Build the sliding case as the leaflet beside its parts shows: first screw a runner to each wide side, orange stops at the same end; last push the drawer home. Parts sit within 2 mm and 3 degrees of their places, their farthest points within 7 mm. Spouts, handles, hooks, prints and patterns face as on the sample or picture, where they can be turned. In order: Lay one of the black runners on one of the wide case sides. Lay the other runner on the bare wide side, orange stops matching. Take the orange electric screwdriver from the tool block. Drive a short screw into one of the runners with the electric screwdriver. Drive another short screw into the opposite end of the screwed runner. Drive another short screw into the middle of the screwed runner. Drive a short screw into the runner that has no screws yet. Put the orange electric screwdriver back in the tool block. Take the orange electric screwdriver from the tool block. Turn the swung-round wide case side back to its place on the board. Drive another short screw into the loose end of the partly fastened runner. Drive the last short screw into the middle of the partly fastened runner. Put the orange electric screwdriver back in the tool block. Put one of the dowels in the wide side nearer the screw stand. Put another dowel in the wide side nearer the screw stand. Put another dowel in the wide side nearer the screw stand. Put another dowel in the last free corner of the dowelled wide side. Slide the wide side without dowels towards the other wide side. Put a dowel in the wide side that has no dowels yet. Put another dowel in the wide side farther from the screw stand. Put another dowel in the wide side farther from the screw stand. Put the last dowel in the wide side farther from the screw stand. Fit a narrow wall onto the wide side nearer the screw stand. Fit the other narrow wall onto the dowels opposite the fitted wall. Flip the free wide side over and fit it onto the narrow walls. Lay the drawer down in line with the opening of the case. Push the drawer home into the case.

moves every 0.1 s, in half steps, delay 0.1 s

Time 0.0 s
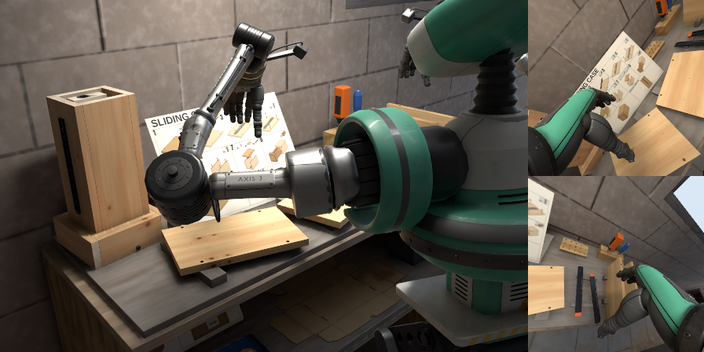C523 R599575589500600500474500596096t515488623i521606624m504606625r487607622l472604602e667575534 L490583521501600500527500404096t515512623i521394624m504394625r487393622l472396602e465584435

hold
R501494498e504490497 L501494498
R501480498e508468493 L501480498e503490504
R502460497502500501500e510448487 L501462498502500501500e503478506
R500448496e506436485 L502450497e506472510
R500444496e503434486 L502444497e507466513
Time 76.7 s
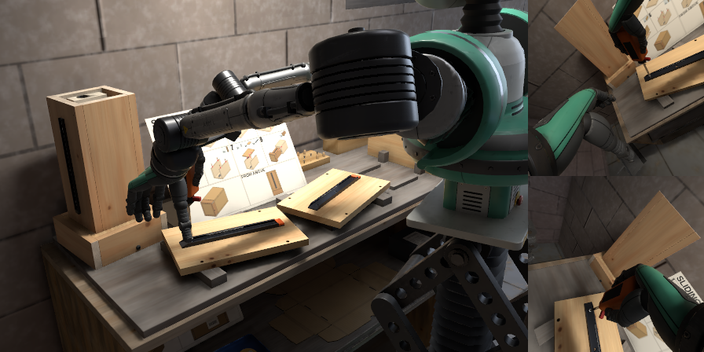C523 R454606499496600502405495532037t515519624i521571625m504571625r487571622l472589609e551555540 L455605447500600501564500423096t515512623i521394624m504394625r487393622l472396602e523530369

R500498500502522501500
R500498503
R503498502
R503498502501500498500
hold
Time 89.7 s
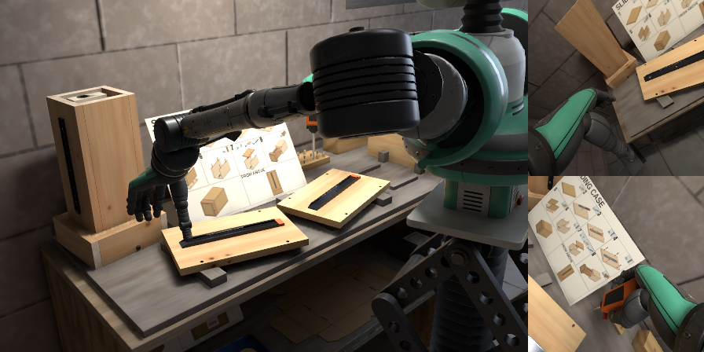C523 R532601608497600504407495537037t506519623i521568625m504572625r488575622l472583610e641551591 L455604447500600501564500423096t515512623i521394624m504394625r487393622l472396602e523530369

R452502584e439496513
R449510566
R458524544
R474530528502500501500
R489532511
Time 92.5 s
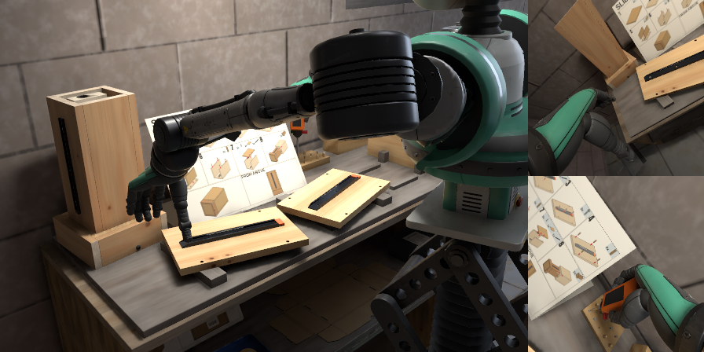C523 R521612627496600504408495538037t505519623i521568625m504572625r488575622l472583610e627554593 L455605448500600501564500423096t515512623i521394624m504394625r487393622l472396602e523530369

hold
R501498498
R501500498
hold
hold
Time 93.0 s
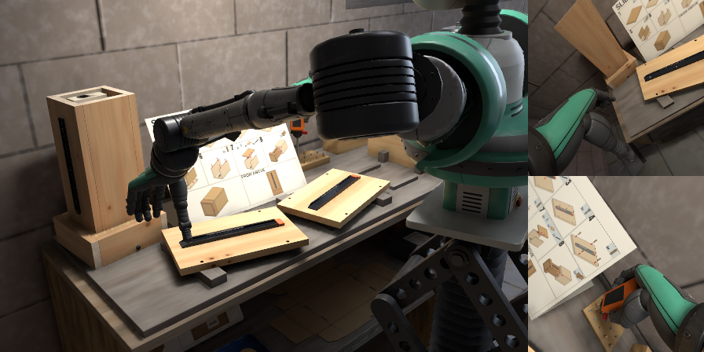C523 R521612626496600504408495538037t505519623i521568625m504572625r488575622l472583610e627554593 L455605448500600501564500423096t515512623i521394624m504394625r487393622l472396602e523530369

R500496500
R500490500
R498480499
R501472498
R501466498
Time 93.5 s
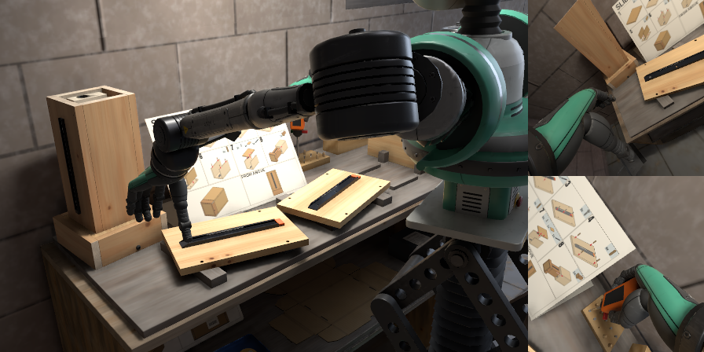C523 R521610626496600504408495538037t505519623i521568625m504572625r488575622l472583610e627554593 L455605448500600501564500423096t515512623i521394624m504394625r487393622l472396602e523530369

R500468500
R500478500
hold
hold
hold
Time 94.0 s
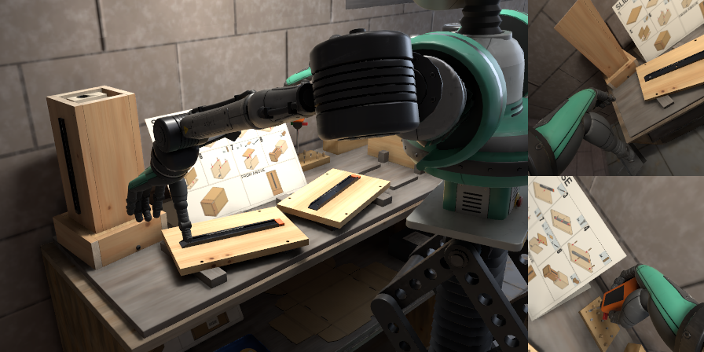C523 R521605626496600504408495538037t505519623i521568625m504572625r488575622l472583610e627553593 L455605448500600501564500423096t515512623i521394624m504394625r487393622l472396602e523530369

R509484489
R521472473
R533474447502498501500
R538488421500496500500
R523496402500492500500e536494493
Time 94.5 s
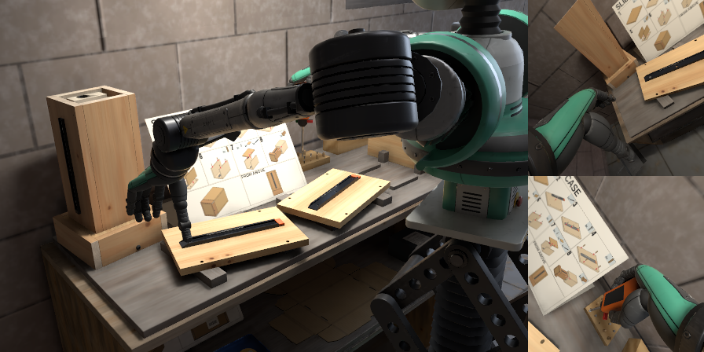C523 R525601621496600504408494538037t505519623i521568625m504572625r488575622l472583610e633552593 L455605448500600501564500423096t515512623i521394624m504394625r487393622l472396602e523530369

R501498392500486500500e512492497
R482498390500484500500e486494502
R471502391500482497500e475500506
R468498391498482499500e462502506
R468496391500482500500e459500507
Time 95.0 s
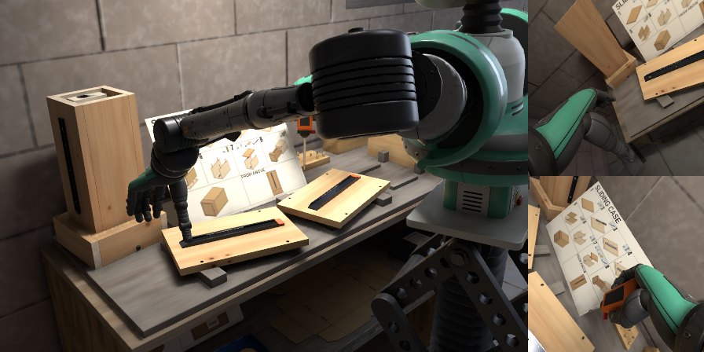C523 R524601591496600504403495525037t505519623i521568625m504572625r488575622l472583610e635551592 L455605447500600501564500423096t515512623i521394624m504394625r487393622l472396602e523530369

R469498393500482500500e452500506
R468500391500480500500e444502504
R468498391498480499500e438500502
R468498391500482500500e434500500
R468498391500482500500e425500495
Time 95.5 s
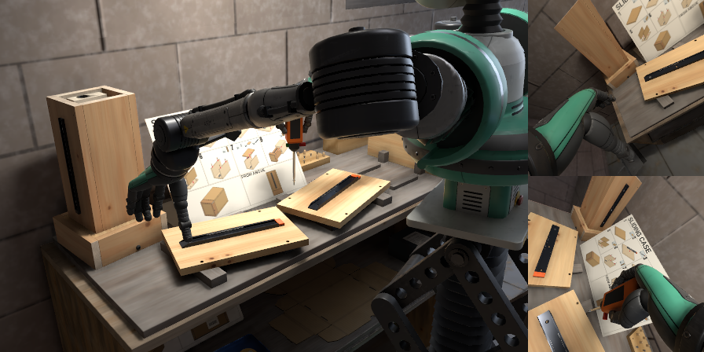C523 R515601563495600503401495509037t505519623i521568625m504572625r488575622l472583610e622551594 L455605448500600501564500423096t515512623i521394624m504394625r487393622l472396602e523530369

R468496391500482500500e425500492
R469498393500482500500e420502486
R468498394499482502500e421502482
R470500401499484502500e424502477
R474498409500486500500e428500475
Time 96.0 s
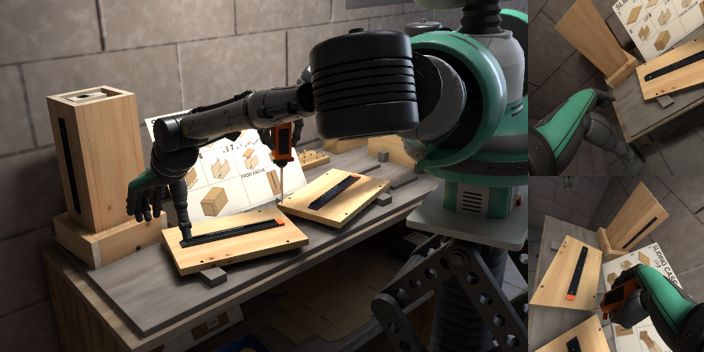C523 R506601535495600502400495493037t505519623i521568625m504572625r488575622l472583610e601551591 L455605447500600501564500423096t515512623i521394624m504394625r487393622l472396602e523530369

R479498423500488500500e438500475
R483504437500488500500e452504478
R486504459
R494510475499496502500
R499510489
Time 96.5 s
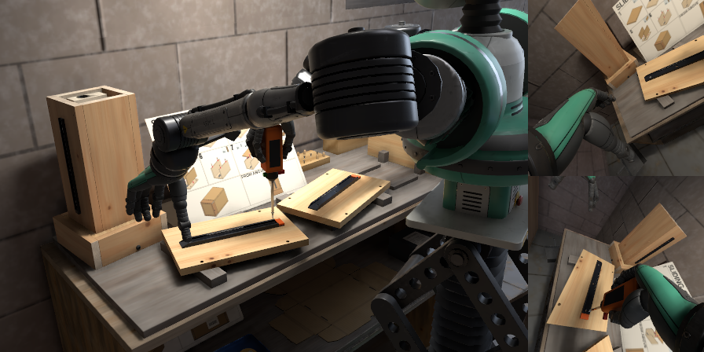C523 R501602518494600502401495484037t505519623i521568625m504572625r488575622l472583610e587552585 L454604447500600501564500423096t515512623i521394624m504394625r487393622l472396602e523530369

hold
hold
hold
R502502501503506500500
R502506501503514500500
R501508498500516500500
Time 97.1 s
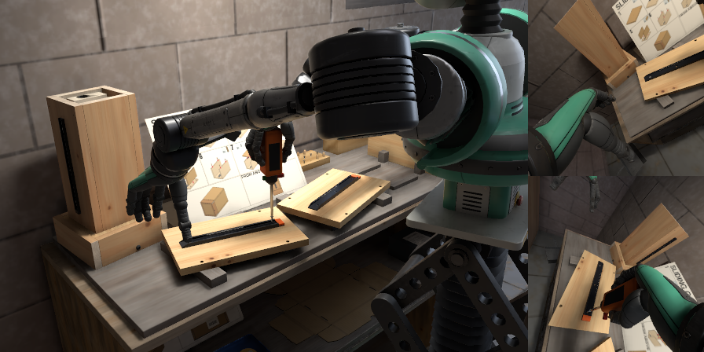C523 R501604518494600502401495485037t505519623i521568625m504572625r488575622l472583610e585553584 L455605447500600501564500423096t515512623i521394624m504394625r487393622l472396602e523530369

R501506498500514500500
R500504500502510501500i500491498m501494499r500498500
R500504500502506501500
R500502500500504500500
hold
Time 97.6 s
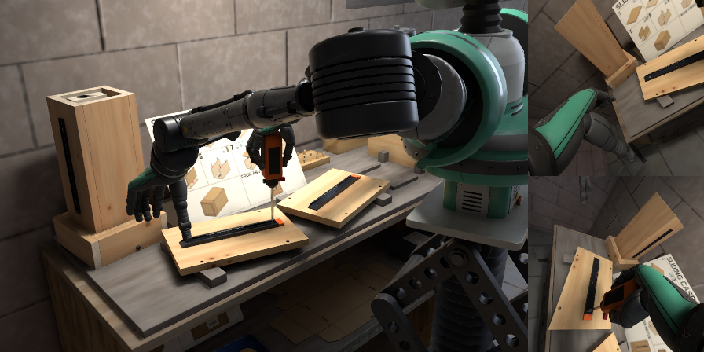C523 R501606518494600503400494495037t505519623i522568625m505572625r488576622l472583610e584554583 L455605447500600501564500423096t515512623i521394624m504394625r487393622l472396602e523530369

R500500500
hold
hold
hold
R500496500
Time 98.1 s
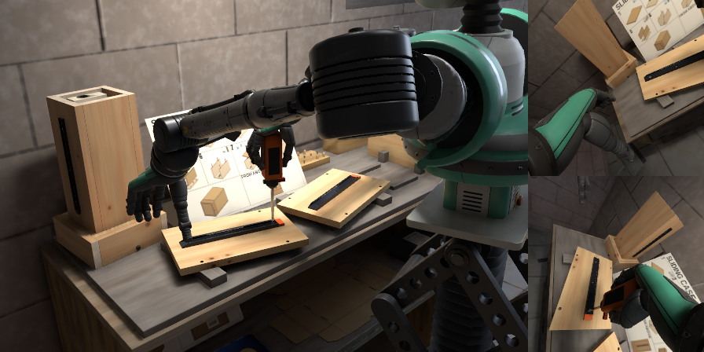C523 R501606517494600503400495496036t505519623i522568625m506572626r488576622l472583610e583554583 L455605447500600501564500423096t515512623i521394624m504394625r487393622l472396602e523530369

R500492500
hold
hold
hold
R502498501502496501500
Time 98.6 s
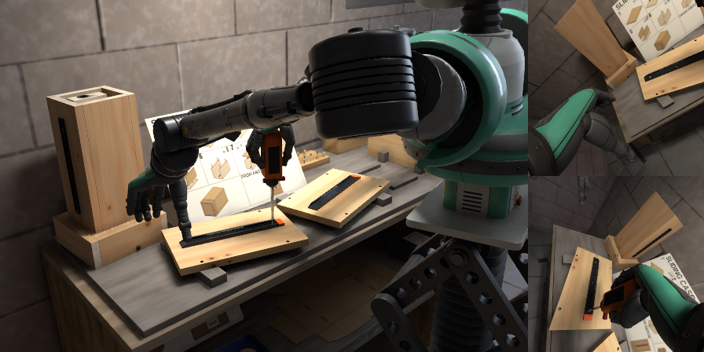C523 R501605517495600503400495496036t505519623i522568625m506572626r488576622l472583610e583554583 L455605447500600501564500423096t515512623i521394624m504394625r487393622l472396602e523530369

R502500501
hold
R501502498500502500500
R501502498500504500500
hold
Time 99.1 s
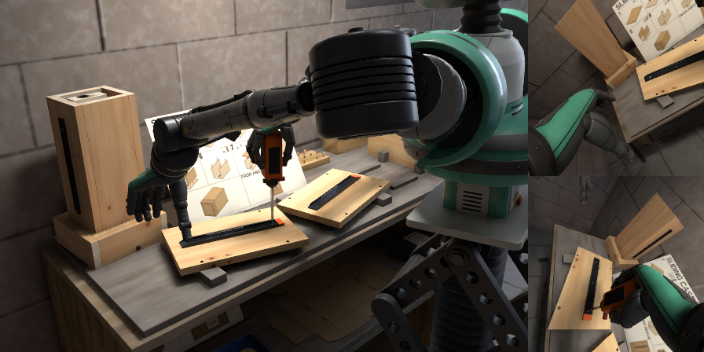C523 R501606518494600504400494495036t505519623i522568625m506572626r488576622l472583610e584554583 L455605447500600501564500423096t515512623i521394624m504394625r487393622l472396602e523530369

hold
hold
hold
R500500500
hold
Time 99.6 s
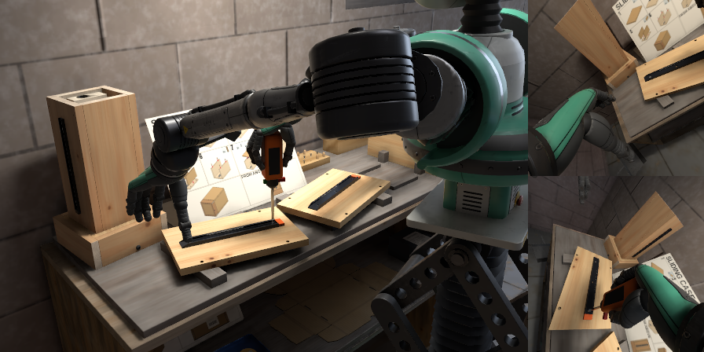C523 R501606517494600504400494496036t505519623i522568625m506572626r488576622l472583610e583554583 L455605447500600501564500423096t515512623i521394624m504394625r487393622l472396602e523530369

hold
R500498500
R502494501
R502494501502500501500
hold
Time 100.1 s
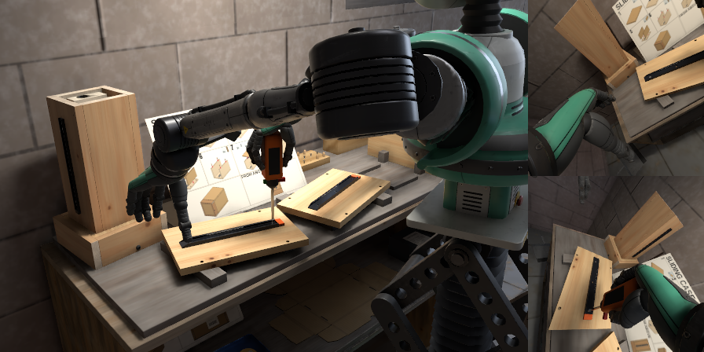C523 R501606517494600504400494496036t505519623i522568625m506572626r488576622l472583610e583554583 L455605447500600501564500423096t515512623i521394624m504394625r487393622l472396602e523530369

hold
hold
hold
R500496500
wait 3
R498498499498498499500
R498500499497496498500
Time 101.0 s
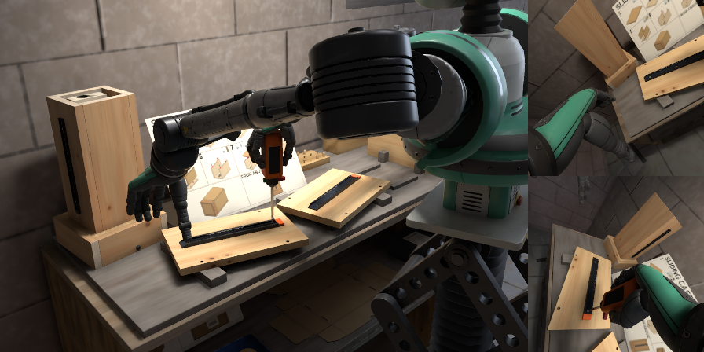C523 R501605518494600504400494496036t505519623i522568625m506572626r488576622l472583610e583554583 L455605447500600501564500423096t515512623i521394624m504394625r487393622l472396602e523530369

hold
R500502500500502500500
R500502500500504500500
hold
hold
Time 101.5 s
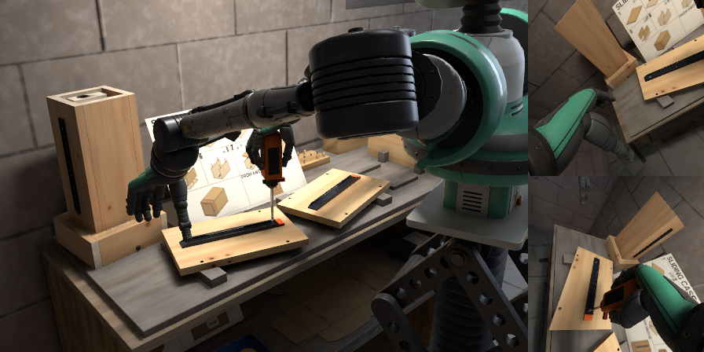C523 R501606517495600503400495496036t505519623i522568625m506572626r488576622l472583610e583555583 L455605447500600501564500423096t515512623i521394624m504394625r487393622l472396602e523530369

hold
R501500498500506500500
R501502498502514501500
R500502500502524501500e483496489
R497500500500530500500
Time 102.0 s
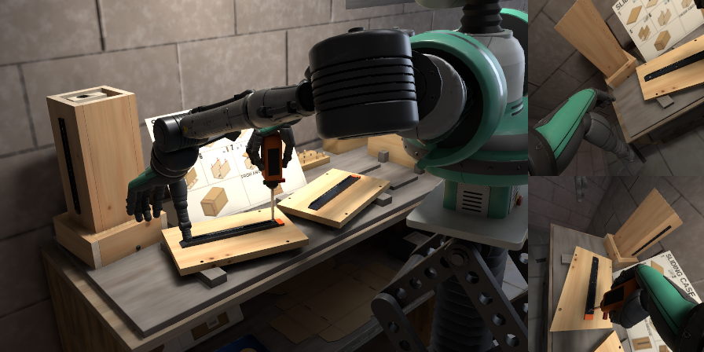C523 R501606517495600503400495501036t505519623i522568625m506572626r488576622l472583610e582555582 L455605448500600501564500423096t515512623i521394624m504394625r487393622l472396602e523530369

R497500500500534500500
R497500500501536498500
R497500500501536498500
R497500500500534500500
R497500500500528500500
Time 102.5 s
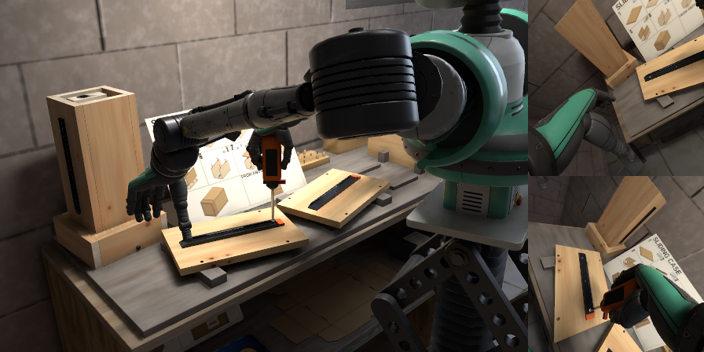C523 R500606518496600505404495528036t505519623i522568625m506572626r488576622l472583610e576555578 L455605447500600501564500423096t515512623i521394624m504394625r487393622l472396602e523530369

R497500500500522500500
R498500499500512500500
R498500499
hold
hold
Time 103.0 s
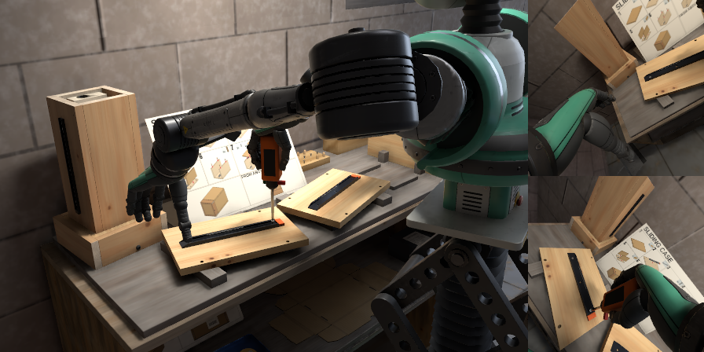C523 R499606517496600505411494546036t504519623i522568625m506572626r488576622l472583610e572556574 L455605447500600501564500423096t515512623i521394624m504394625r487393622l472396602e523530369

Rt500525494i499490497m500492497r501497500
R498506499t502537488i499483495m500488496r501496499
R500512500t503540487i499482494r501495499l500499500
R500520500t505541486i499482494m499487496
R502524501
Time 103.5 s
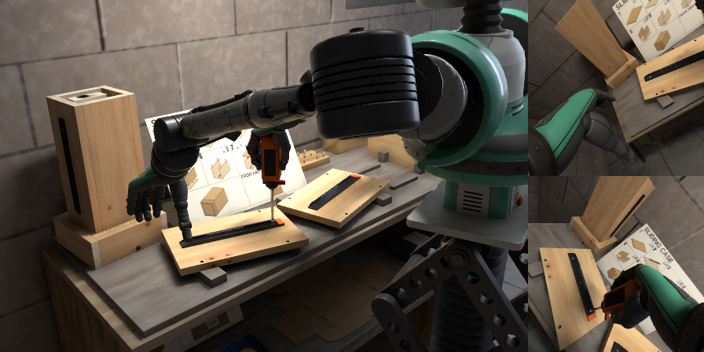C523 R499607517496600506411494545034t500519623i522565624m506571625r488576622l472583610e572556574 L455604447500600501564500423096t515512623i521394624m504394625r487393622l472396602e523530369

R500526503t519543486i498485495r499495499l500499500
R500528503m499489497
hold
R500528503
hold
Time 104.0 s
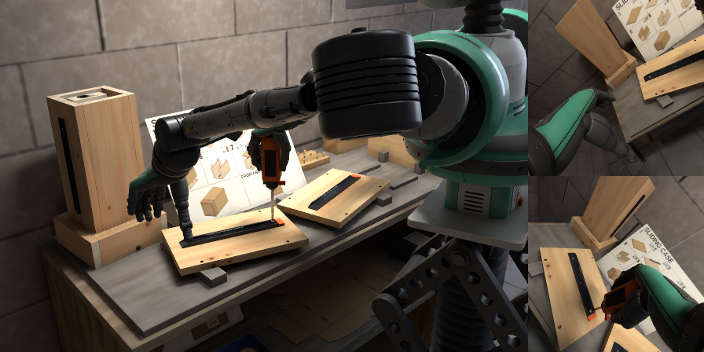C523 R499607517496600506411494545035t502518623i521565624m505571625r487575621l472582610e572557574 L455604447500600501564500423096t515512623i521394624m504394625r487393622l472396602e523530369

hold
hold
hold
R500526503
R500526503497502500500
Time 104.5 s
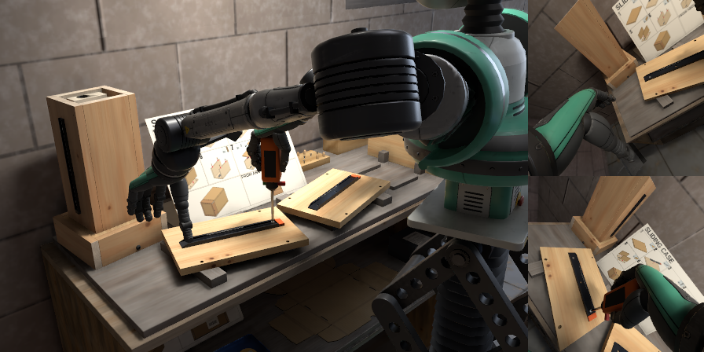C523 R499608517496600506411494545035t502518623i521565624m505571625r487575621l472582610e572557574 L455604447500600501564500423096t515512623i521394624m504394625r487393622l472396602e523530369

R500526503
R502526504
R500526503496500499500
R500526503
R500526503
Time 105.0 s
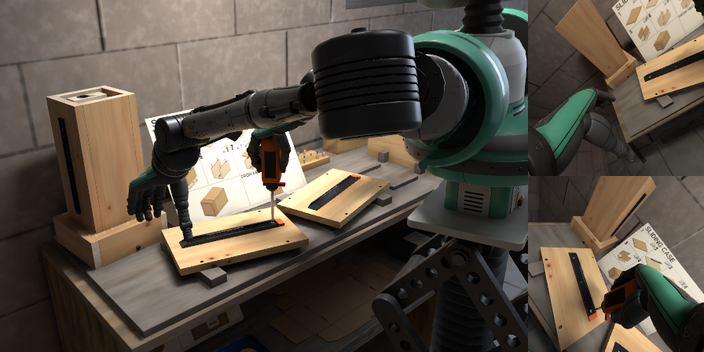C523 R499608517496600505411494545035t502519623i521565624m505571625r487575621l472582610e572557574 L455604447500600501564500423096t515512623i521394624m504394625r487393622l472396602e523530369

R502528501496502502500
hold
hold
R500526503
R500526503494502501500
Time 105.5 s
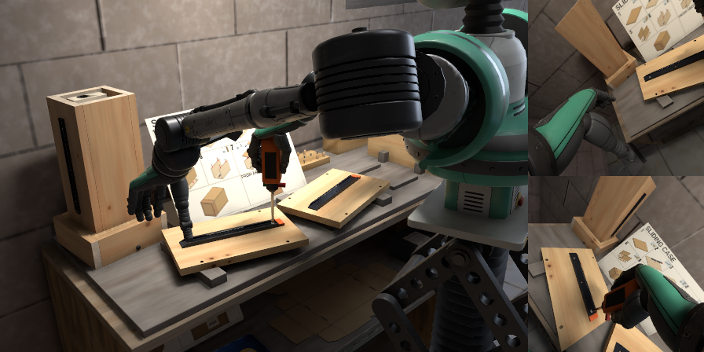C523 R499609517495600504411494545034t501519623i521565624m505571625r487575621l472582610e573558575 L455604447500600501564500423096t515512623i521394624m504394625r487393622l472396602e523530369

R500526503
R500526503
hold
R499526502
R499528502
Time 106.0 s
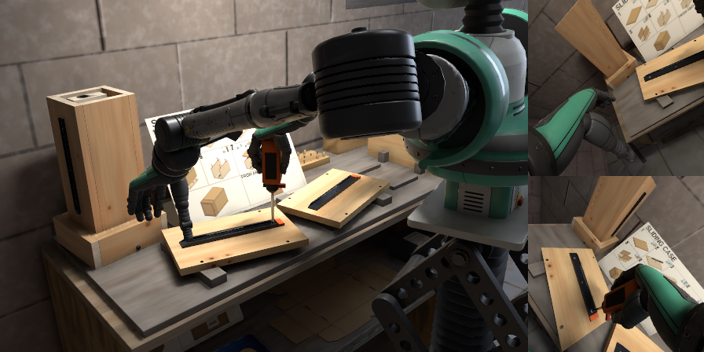C523 R499609517495600503411494545034t501519623i521565624m505571625r487575621l472582610e573558575 L455604447500600501564500423096t515512623i521394624m504394625r487393622l472396602e523530369

hold
hold
hold
hold
hold
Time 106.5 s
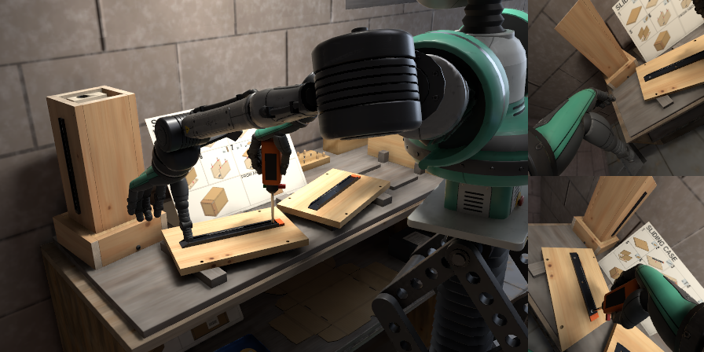C523 R499609517495600503411494545034t501519623i521565624m505571625r487576621l472582610e573558575 L455604447500600501564500423096t515512623i521394624m504394625r487393622l472396602e523530369

hold
hold
hold
hold
R500526503
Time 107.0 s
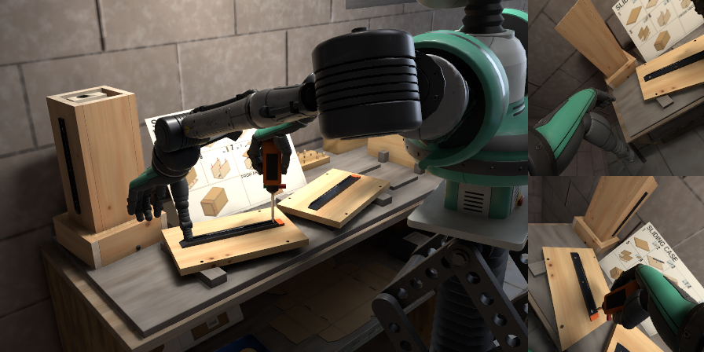C523 R499610517495600503410494544034t498518622i521563624m505570625r487576621l472582610e573559575 L455604447500600501564500423096t515512623i521394624m504394625r487393622l472396602e523530369

hold
hold
hold
hold
R498526503
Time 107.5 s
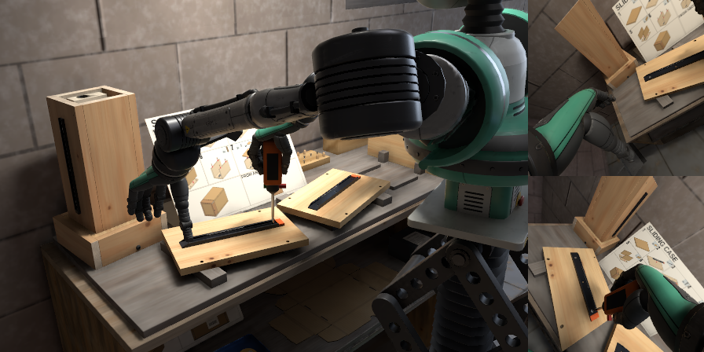C523 R499610517495600503410494544033t497518622i521563624m505570624r487576621l472582610e574559575 L455604447500600501564500423096t515512623i521394624m504394625r487393622l472396602e523530369

R498524503t520540489i499488496
R499514502t520536491i499490497m499491498r500496500
R500500503t519533493i499492497m499492498r500497500
R499488502t517530494i499492497m499493498
R499476502t515528494i500492497
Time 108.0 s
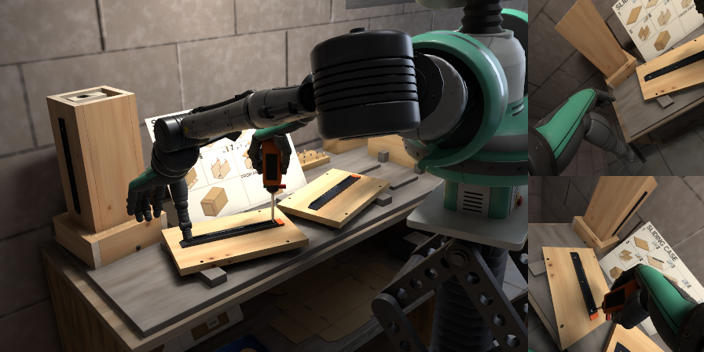C523 R499609518496600503411495545035t502518623i521566624m505571625r487576622l472582610e574559575 L455605447500600501564500423096t515512623i521394624m504394625r487393622l472396602e523530369

R501468498t509526495i500489497m500492498
R501468498t503524495
R501480498499500502500t500523495
R500492500t499522495r501498500l500501500
Rt499522495m500492498
